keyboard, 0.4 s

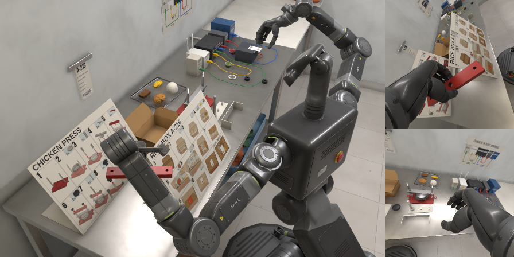R 318 686 1402, -28 93 -25, -66 0 75, 46, tips 15 16 124, 21 77 125, 4 77 126, -13 78 122, -27 80 109. L -157 749 698, 0 100 0, -3 0 -100, 28, tips 16 -24 124, 21 -67 126, 4 -67 126, -12 -66 122, -28 -64 109. Base. Camera 1031, 0 64 77, 100 0 0

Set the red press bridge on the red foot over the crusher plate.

L> a4 r54 w78 q4 x14
